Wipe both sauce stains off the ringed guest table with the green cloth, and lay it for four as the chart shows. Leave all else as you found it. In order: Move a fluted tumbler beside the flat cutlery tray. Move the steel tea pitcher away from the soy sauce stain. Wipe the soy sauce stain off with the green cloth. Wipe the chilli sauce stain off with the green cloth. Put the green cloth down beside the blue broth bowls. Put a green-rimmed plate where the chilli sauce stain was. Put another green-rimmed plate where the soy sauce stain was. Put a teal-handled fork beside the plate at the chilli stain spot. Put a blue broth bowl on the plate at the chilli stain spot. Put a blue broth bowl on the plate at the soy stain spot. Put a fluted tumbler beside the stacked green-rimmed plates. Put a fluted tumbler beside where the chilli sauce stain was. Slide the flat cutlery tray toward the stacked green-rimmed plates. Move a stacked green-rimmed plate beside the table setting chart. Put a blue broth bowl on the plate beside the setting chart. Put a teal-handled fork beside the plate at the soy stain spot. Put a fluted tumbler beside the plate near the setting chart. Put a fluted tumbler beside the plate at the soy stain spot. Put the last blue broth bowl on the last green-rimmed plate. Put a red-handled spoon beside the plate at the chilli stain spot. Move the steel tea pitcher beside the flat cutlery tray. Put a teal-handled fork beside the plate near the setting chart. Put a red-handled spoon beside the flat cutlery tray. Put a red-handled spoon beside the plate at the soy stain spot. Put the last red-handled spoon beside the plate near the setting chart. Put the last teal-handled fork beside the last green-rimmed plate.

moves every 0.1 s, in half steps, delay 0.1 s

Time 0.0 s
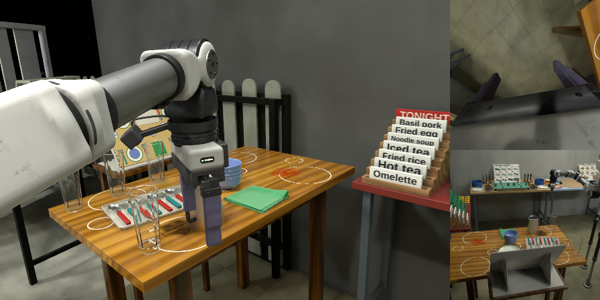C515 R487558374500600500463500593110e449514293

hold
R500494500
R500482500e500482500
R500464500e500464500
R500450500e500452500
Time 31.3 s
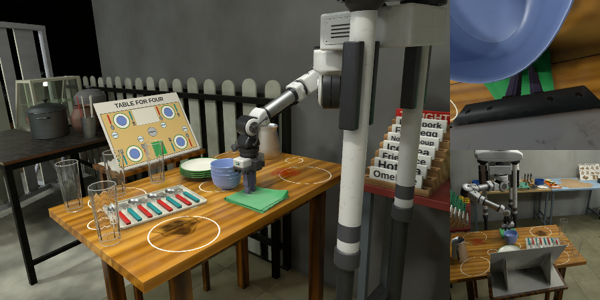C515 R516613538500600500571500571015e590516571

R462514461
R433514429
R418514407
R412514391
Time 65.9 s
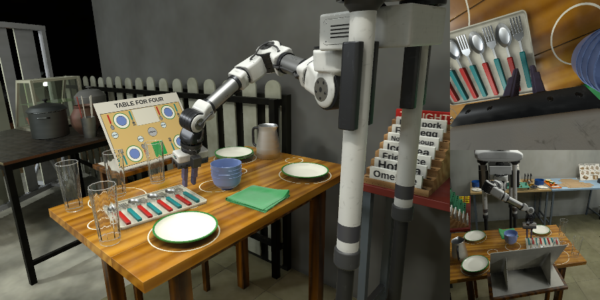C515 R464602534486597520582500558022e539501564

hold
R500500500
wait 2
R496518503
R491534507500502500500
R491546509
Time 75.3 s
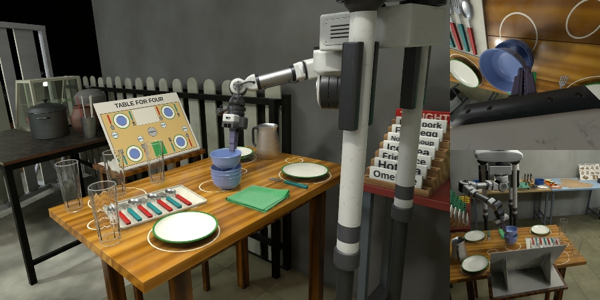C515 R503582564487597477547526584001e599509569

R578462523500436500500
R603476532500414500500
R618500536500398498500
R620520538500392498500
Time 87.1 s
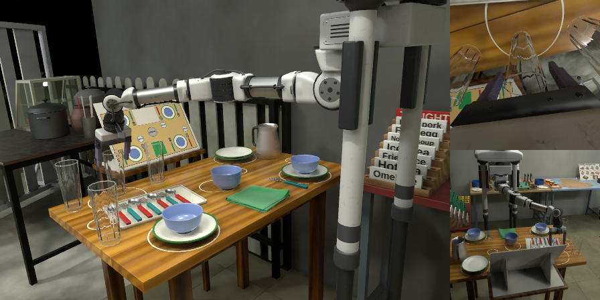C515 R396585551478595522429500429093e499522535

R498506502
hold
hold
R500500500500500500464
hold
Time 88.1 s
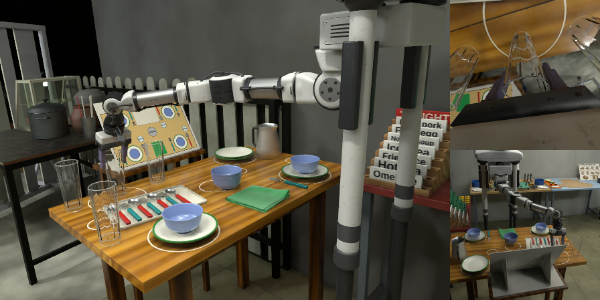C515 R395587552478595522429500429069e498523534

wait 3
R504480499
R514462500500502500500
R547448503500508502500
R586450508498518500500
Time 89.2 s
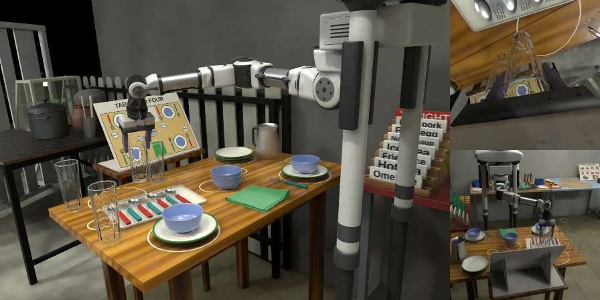C515 R421574555483595526415499448069e517513554

R639478543500558498500
R639482553500562498500
R634488562498564500500
R631494570498564500500
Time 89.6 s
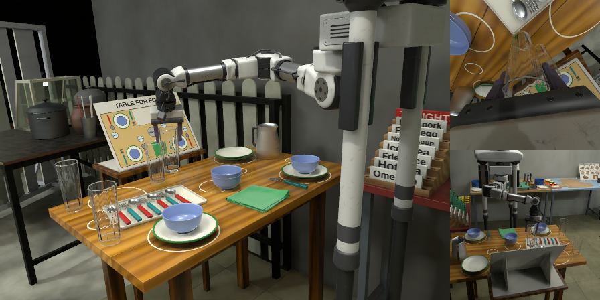C515 R449570564495595531401500486069e537508565

R628502577500564498500
R625508581500564498500
R620514580500562500500e591510517
R620518580500558500500
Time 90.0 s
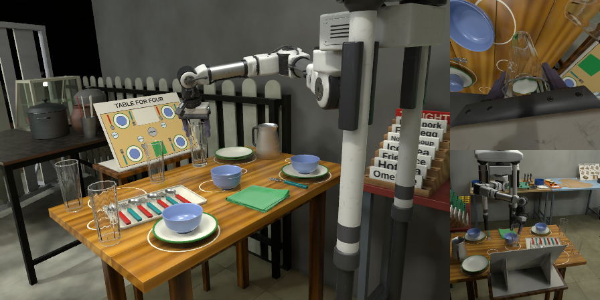C515 R474571579509595530404500529069e556506571

R620522578500554500500
R618528576500550498500
R607534570500542498500
R589540558500532500500
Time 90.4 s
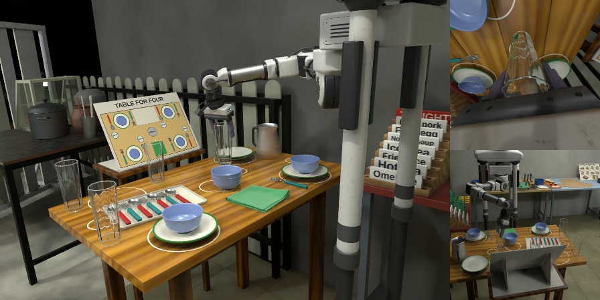C515 R498576595519595524422500562069e575509572

R556546537500518500500
R527548516500508500500
R507536505
R502520502500500500517
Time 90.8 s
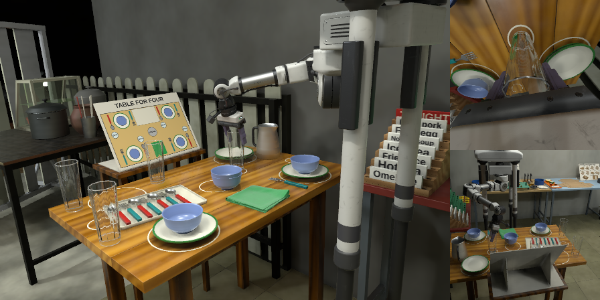C515 R508585601522595522430500571069e583513572

hold
hold
hold
hold
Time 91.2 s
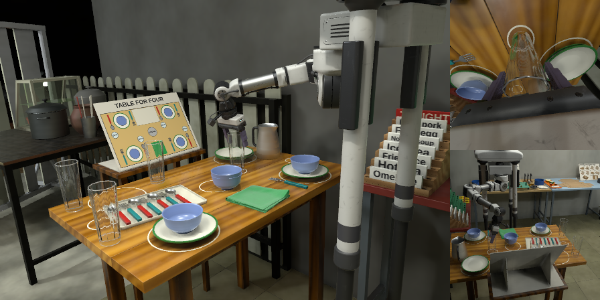C515 R508587601522595522429500571085e583514572

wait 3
R495482497
R491460491
R484434484
R479422481500502500500
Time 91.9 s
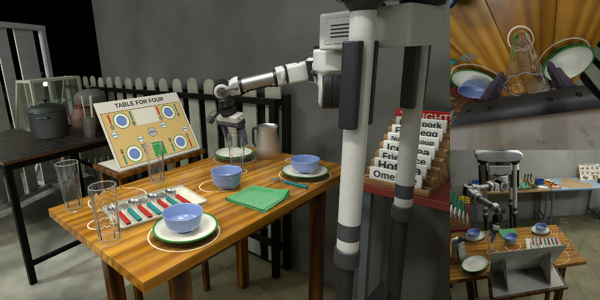C515 R507583601521595522429500571086e583512572

R462426477498506502500
R442442476496514503507e450488501
R409464472493524507500e415500502
R383478470491532509500e393510499
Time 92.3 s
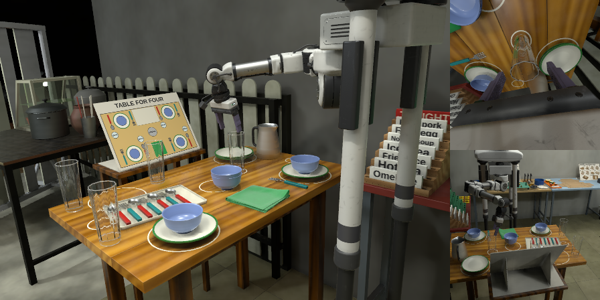C515 R500569596521596520433500574086e577506572

R368486466492538513500
R364490465490544516500
R362496465492546517500
R362496467492546517500
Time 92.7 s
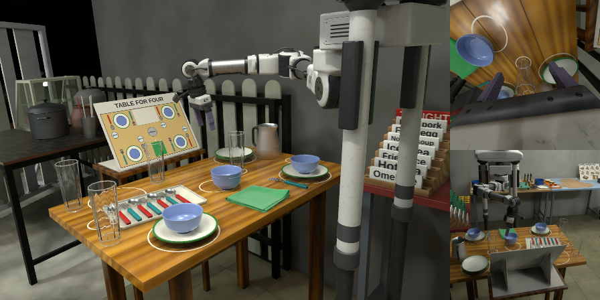C515 R475565590517598509454500589093e554508571

R362500465495546519500
R362502467497544519500
R369508470500538516500
R381512472502530512500
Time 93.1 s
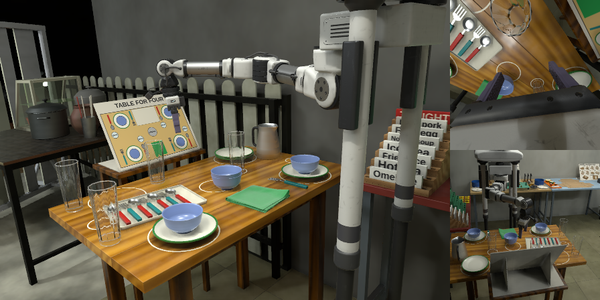C515 R447565583507600500484501599093e531511563

R412522480501520510500
R444526490501510506500
R476518499
hold
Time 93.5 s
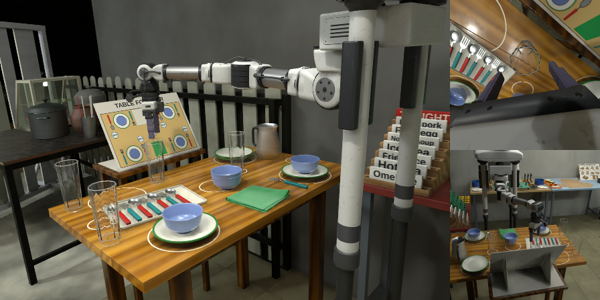C515 R428568578500600499500501600093e514514552

hold
R500500502
hold
hold
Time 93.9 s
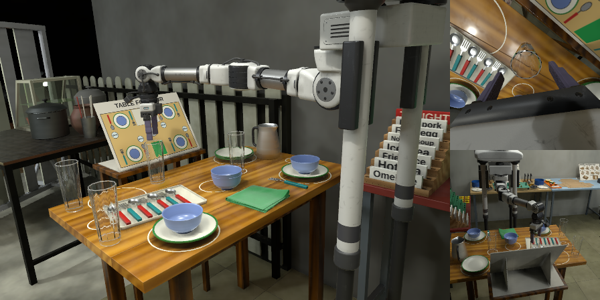C515 R427569578500600500500500600093e513515551

hold
R498520500
R496540503
R496558503
R498560502
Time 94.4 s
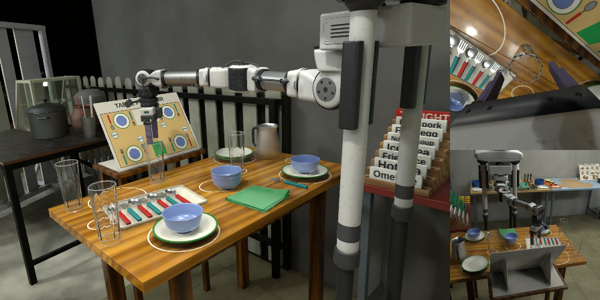C515 R427574579500600500500500600093e513517551

R500558500
R500550500
R500534500
R500518500
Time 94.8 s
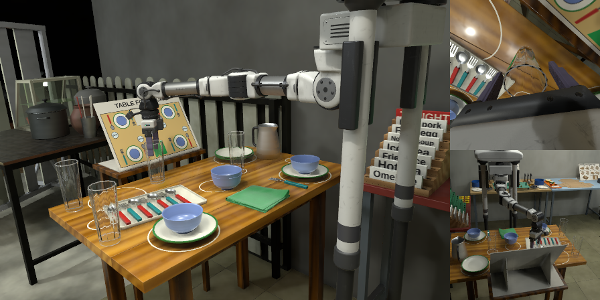C515 R427585579500600500500500600093e513522551

R500506500
hold
hold
R500500500500500500464
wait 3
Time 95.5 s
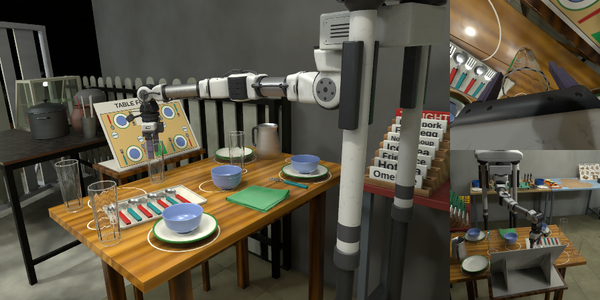C515 R427587579500600500500500600093e513523551

hold
hold
hold
hold
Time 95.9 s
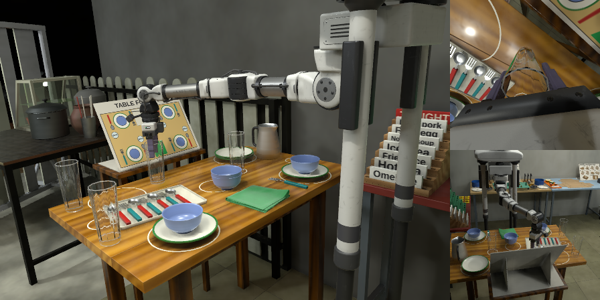C515 R427587579500600500500500600067e513523551

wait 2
R504480499
R514460500500502500500
R546442498500508500500
R586438494500514500500
R616440494500518500500
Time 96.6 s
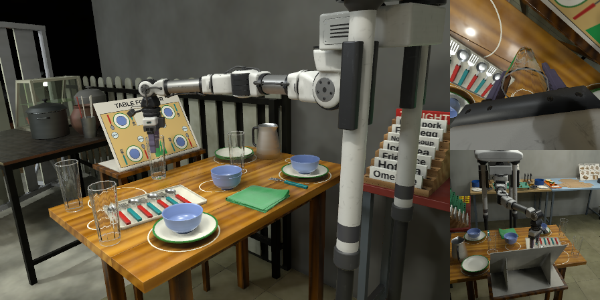C515 R430581578500600500502500600067e518520555

R630444492500522500500
R636450489498524500500
R638456489498526498500e639480539
R640460492498528498500
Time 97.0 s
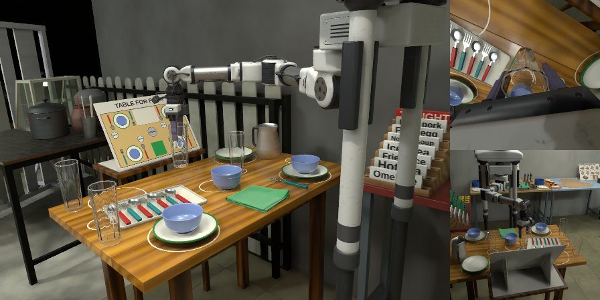C515 R455570577499600500516500599067e546513569

R640466492500530498500
R641472494500530498500
R643478498500530498500
R644486504498532500500
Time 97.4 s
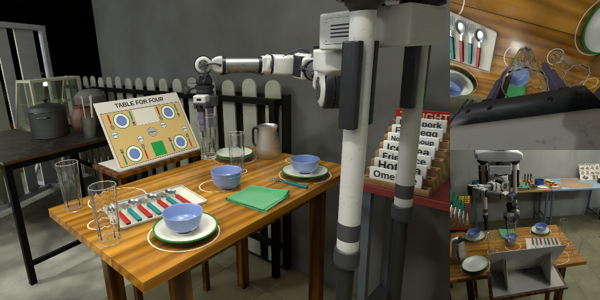C515 R483563575500600501536499593067e574509573

R643496512498532500500
R641506525498532500500
R636512535500532498500
R633518552500532498500e612516452
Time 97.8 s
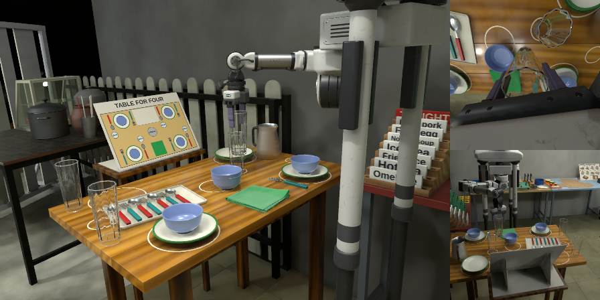C515 R512562577499600500555500583067e602509567

R624522565500530500500e598526452
R616526579500530500500e579526457
R609526588500528500500e557514464
R603530597500526498500e539516474
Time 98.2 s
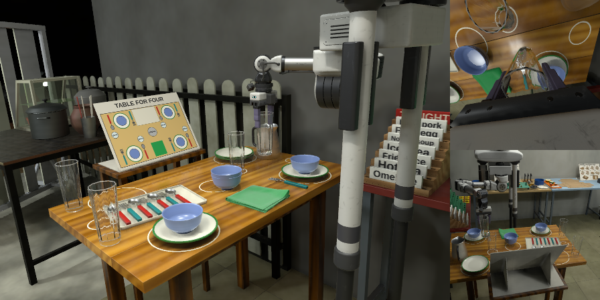C515 R537567590499600500572500570067e622513558

R597530601500524500500e526516482
R591534604500522500500e509518495
R588536605500520500500
R575538599502514500500
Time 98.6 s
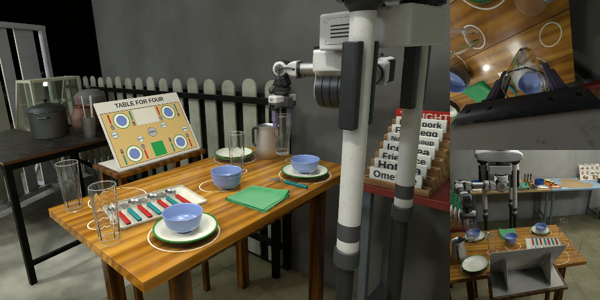C515 R557573610499600499583501556067e628517554

R563542588502510498500
R539546559
R518548530
R503536508
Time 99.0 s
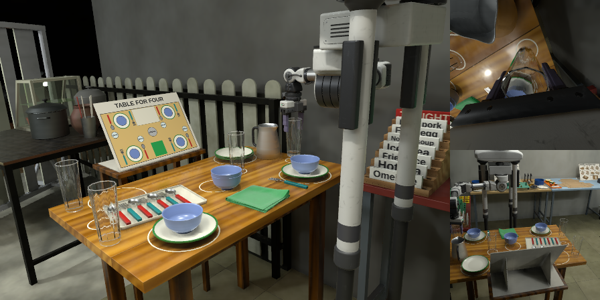C515 R570582627500600499587500549067e626521556

R500520500500500500519
hold
R498502500
hold
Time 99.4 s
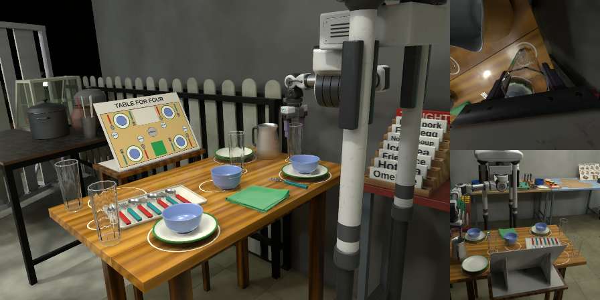C515 R571587628500600500587500549067e625523556

hold
hold
hold
hold
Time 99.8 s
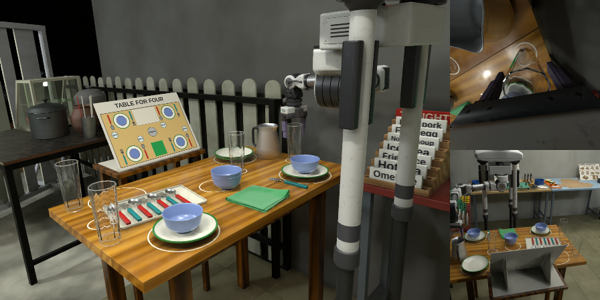C515 R570587628500600500587500550086e625523556

hold
R500480500
R500458500
R500432500
R497420496
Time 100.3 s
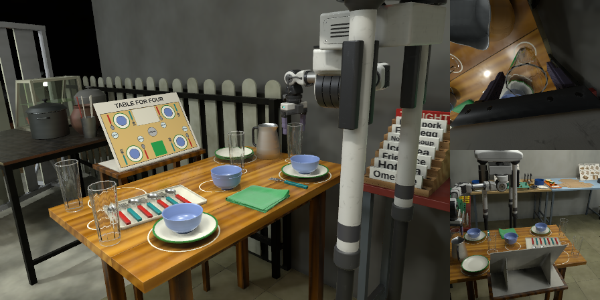C515 R570582628500600500587500550086e625521556

R475428481
R450448461500500500460
R421464440500498500460
R403474425500498500460e483490510
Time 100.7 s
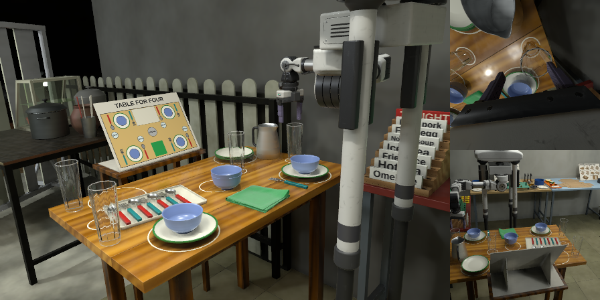C515 R564569623500600500587500549086e625514556

R391482416
R389490415498498500460
R389496415498498500460
R389502415498498502471
